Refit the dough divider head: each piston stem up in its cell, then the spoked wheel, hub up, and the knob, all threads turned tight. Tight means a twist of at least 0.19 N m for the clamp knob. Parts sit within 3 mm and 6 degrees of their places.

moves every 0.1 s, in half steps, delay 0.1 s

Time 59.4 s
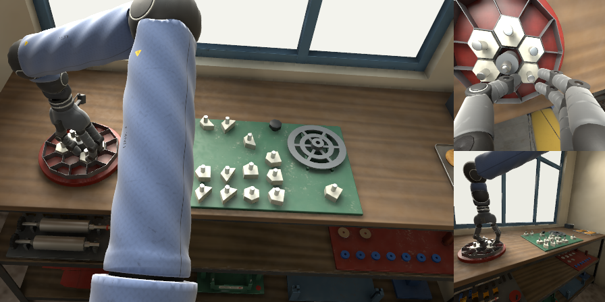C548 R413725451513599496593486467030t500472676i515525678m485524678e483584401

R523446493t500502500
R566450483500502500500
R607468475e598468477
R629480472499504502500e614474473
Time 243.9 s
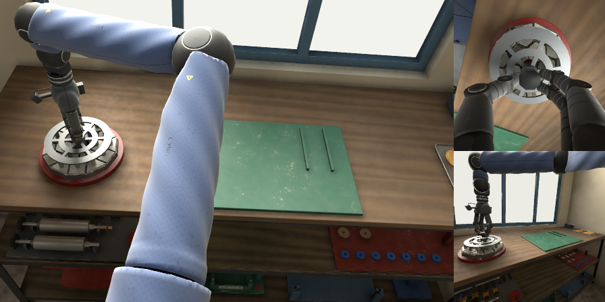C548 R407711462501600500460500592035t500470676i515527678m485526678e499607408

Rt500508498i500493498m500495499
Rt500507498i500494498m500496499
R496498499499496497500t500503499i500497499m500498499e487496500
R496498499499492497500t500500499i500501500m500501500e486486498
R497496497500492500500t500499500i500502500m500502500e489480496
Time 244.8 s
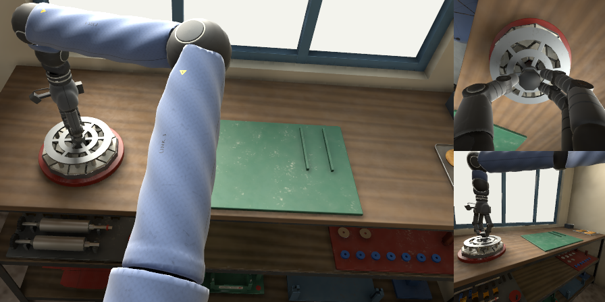C548 R407711462501600500454501589043t500466677i515531678m485530678e497603407

R499500497500424500500
R499496497499402502500e489474494
R499496497499396502500
R499496497500396500500
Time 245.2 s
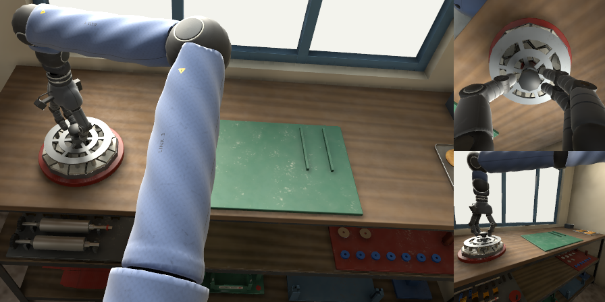C548 R407711462501600500414501551050t500463677i515535678m485535678e496598406

R499498497500396500500e482470492
R498496499500396500500
R496496499499396502500e478464489
R497498497497396501500
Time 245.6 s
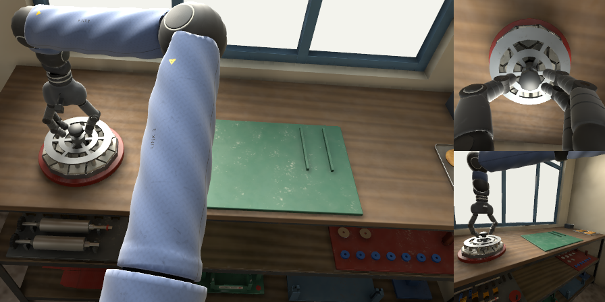C548 R407711462501600500402501478050t500463677i515535678m485535678e492590403

R499498497500396500500
R498498499500394500500e476468488
R499496497499392502500
R499496497499392502500e471462485
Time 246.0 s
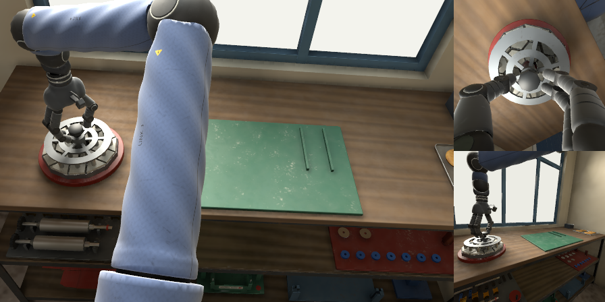C548 R407712462501600500445501417050t500463677i515535678m485535678e488582400

R499498497499392502500
R496496499500392500500
R499496497500392500500e464464482
R501498498499390502500
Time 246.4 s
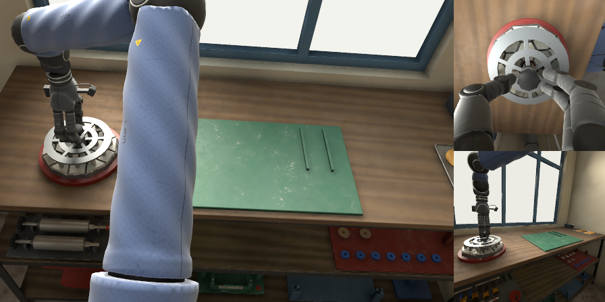C548 R407711462502600500520499402050t500463677i515535678m485535678e481573396

R499498497499388502500e461464479
R498496499499386502500
R496496499499386502500
R499498497499386502500
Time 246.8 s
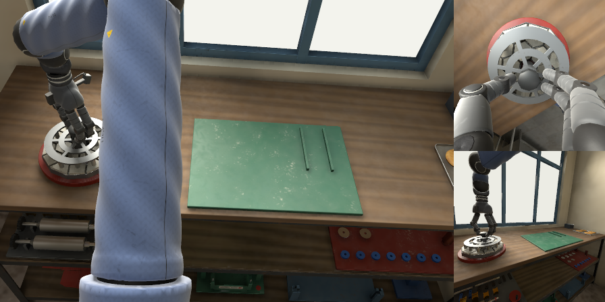C548 R407711462501600500585499448050t500463677i515535678m485535678e473565391

R499498497499388502500e449472475
R499496497499392502500
R499496497500396500500
R499498497500414500500e470492490
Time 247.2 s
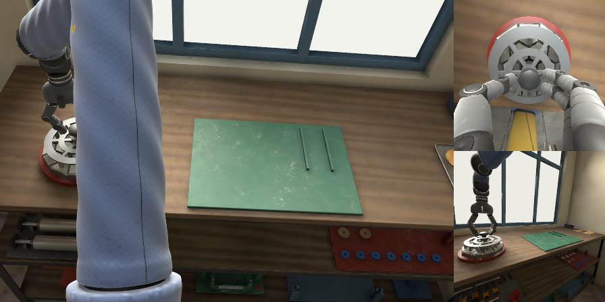C548 R407711462501600500597499525050t500463677i515535678m485535678e462558385

R498498499499452502500
R500498500
R501498498500500500500
hold
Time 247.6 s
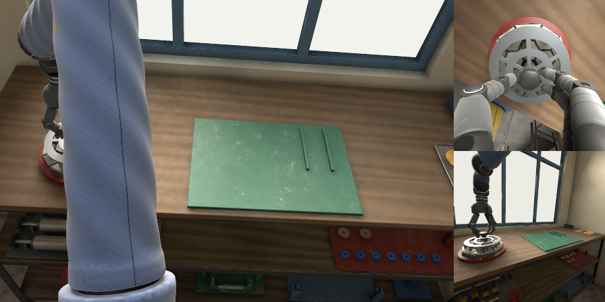C548 R407711462501600500585499553050t500463677i515535678m485535678e461558385

R497498497500502500500t500505500i500495500m500496500
R498498499500506500500e509512511
R498498499500508500500t500505500i500495500m500496500e516516516
R499498497500508500500t500505500i500495500m500496500e518518516
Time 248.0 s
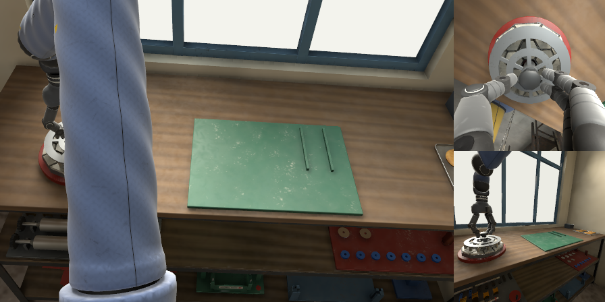C548 R407711462501600500586499551043t500467677i515532678m485532678e463559386

R499498497500506500500t500501500i500495500m500496500e513516512
R501496498501504498500t500499500i500495500m500496500e501508504
R498496499501504498500i500500499m500496501e491504501
R496498499500504500500i500501500m500496501e491504501
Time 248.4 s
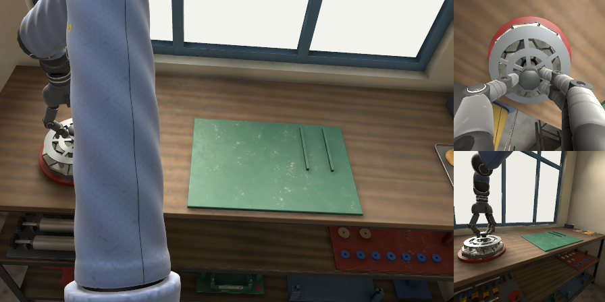C548 R407711462501600500588499547039t500467677i515528679m485528678e464559386

R499498497500506500500m500496501e497506503
R499498497t500503499i500498499m500499499
R499496497500510500500t500507498i500494499m500496498
R498496499500522500500t500506499m500497498
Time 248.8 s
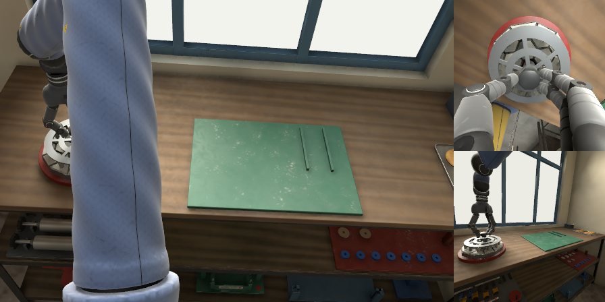C548 R407711462501600499590499544038t500467677i515529678m485526679e465559386

R498498499501544498500t500506499m500496499
R496498499503574499500t500507499i500494499m500495499
R498498499503596499500t500508497i500494498
R498498499501604498500t500509498i500492498m500493498
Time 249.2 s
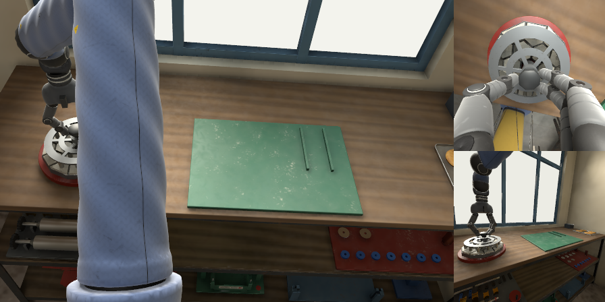C548 R407711462501600500600499505036t500469677i515528678m485526678e471563390

R498498499501606498500t500510497i500491497m500493498
R498498499503606499500t500511497m500493498e536540526
R501498498503606499500
R501498498501606498500
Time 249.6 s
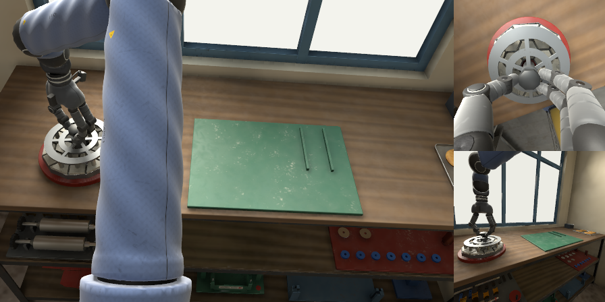C548 R406712462501600500576499435035t500469676i515527678m485525678e480571395

R501498498501606498500e528544524
R501498498501606498500
R501496498501606498500
R501498498501606498500e523546520
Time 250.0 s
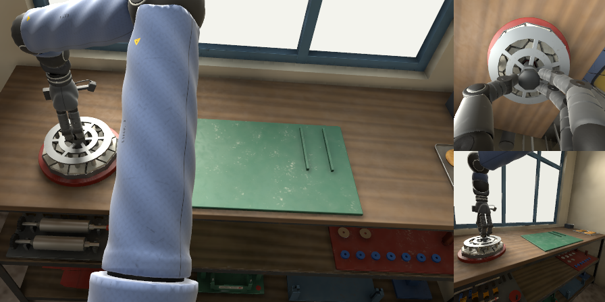C548 R406712462501600500509500400035t500469676i515527678m485525678e487580399

R501498498501606498500
R501496496501606498500
R501498496501606498500e515544518
R501498496501606498500
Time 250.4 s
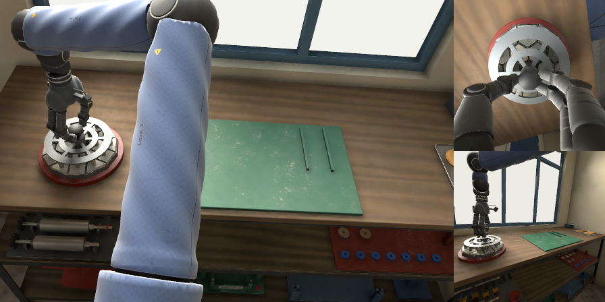C548 R406712462501600500437501422035t500469676i515527678m485525678e492588403

R499498496501606498500
R499498496501606498500e510542514
R499498496501606498500
R499496496501606498500
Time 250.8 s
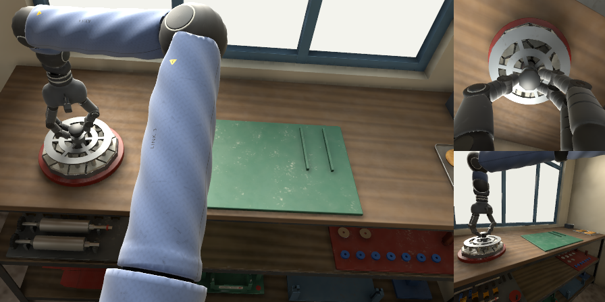C548 R407712462501600500401501488035t500469676i515527678m485526678e495596405

R497498495500606500500e505540512
R497498497500604500500
R497496497501600498500
R497498497501600498500e499534510
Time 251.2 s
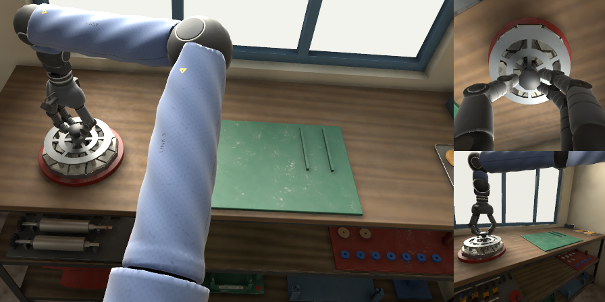C548 R407712462501600500420500560035t500469676i515527678m485526678e498604407

R497498497501592498500
R497496497500556500500
R497498497500520500500
Rt500508498i500492498m500494499
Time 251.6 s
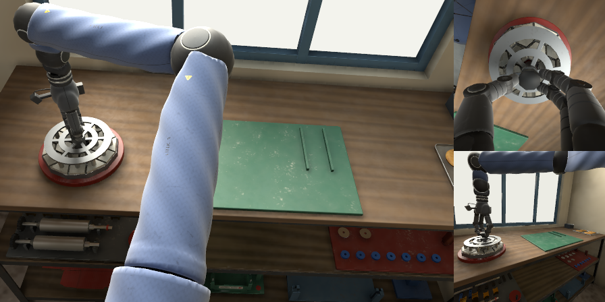C548 R407712462501600500460500592035t500469676i515527678m485526678e499607408

Rt500506498i500493498m500495499
Rt500505499i500495499m500497499
R497498497498496499500t500502500i500499500m500499500e490490499
R497498497498492499500t500499500i500501500m500501500e489482496
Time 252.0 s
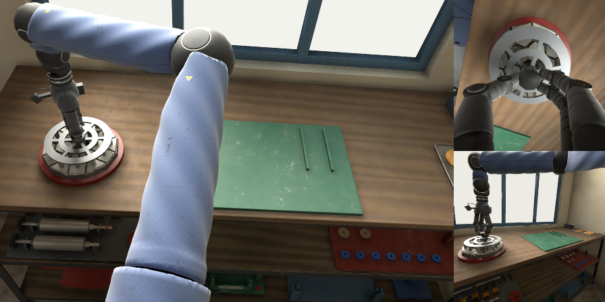C548 R407712462501600500460500592035t500469676i515527678m485526678e498606408

R497496497500492500500t500498500i500502500m500502500e489480496
R497498497500494500500t500497500i500503500m500503500e493484496
R499496497500492500500t500496500i500505500m500505500e496500501
R499498497500482500500t500496500i500506500m500508500e499512504
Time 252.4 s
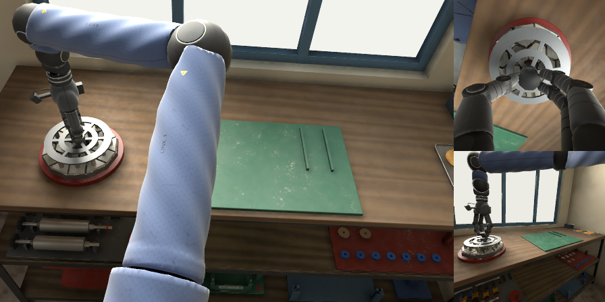C548 R407712462501600500455501589041t500466677i515530678m485529678e497602407

R500498500500448500500t500498500m500507500
R498498499500416500500t500499500m500504500
R497498497499400502500e487472494
R497498497499396502500
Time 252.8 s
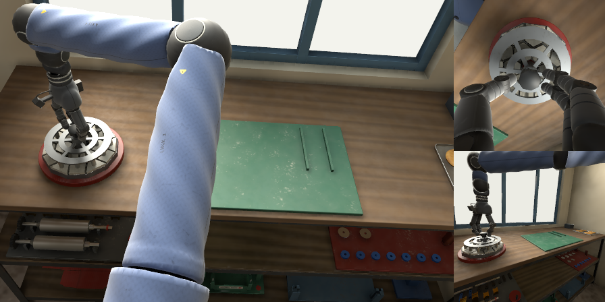C548 R407712462501600500422501562050t500463677i515535678m485536678e496599406

R499496497500396500500
R498498499500396500500e482468490
R498496499500396500500
R499496497499396502500
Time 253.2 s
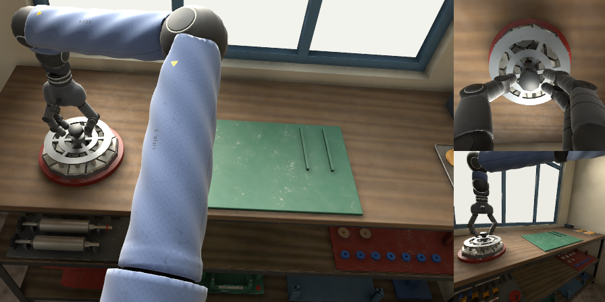C548 R407712462501600500400501491050t500463677i515535678m485536678e493592404

R499496497497396501500e480468489
R499498497500394500500
R496496499500392500500e473462485
R497498497499392502500
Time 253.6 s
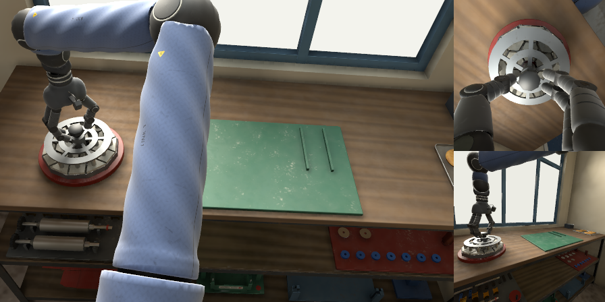C548 R407712462501600500434501425050t500463677i515535678m485536678e489584401

R498496499499392502500e469462484
R501496498499392502500
R499496497500392500500
R499498497500390500500e464466482
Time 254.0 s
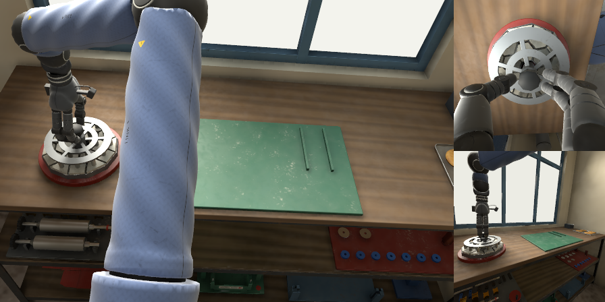C548 R407712462501600499507499400050t500463677i515535678m485536678e483575397

R496498499499388502500
R496498499499388502500e459466478
R499496497499386502500
R499496497499386502500
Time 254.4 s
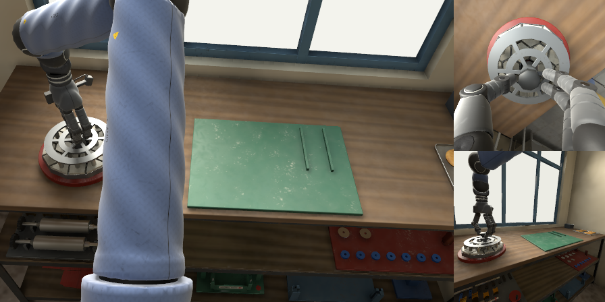C548 R407712462501600500577499437050t500463677i515535678m485536678e474566392

R501498498499386502500
R498498499499388502500e448472477
R499498497499392502500
R499496497500398500500
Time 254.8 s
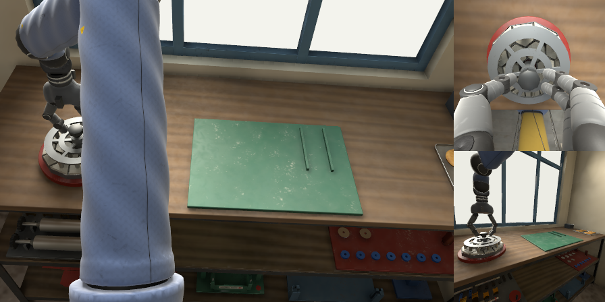C548 R407712462501600500599499514050t500463677i515535678m485536678e464559386

R499498497500426500500e477496493
R499496497500466500500
R500498500499492502500
hold
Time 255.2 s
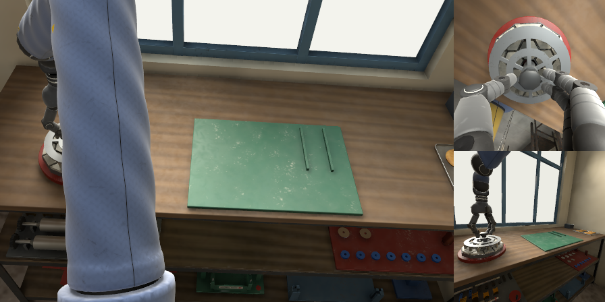C548 R407712462501600500584499554050t500463677i515535678m485536678e461558385

Rt500501500i500499500m500499500
R497498497500502500500t500505500i500495500m500494500
R497498497501506498500e509514511
R499498497501508498500t500505500i500495500m500494500e516518516
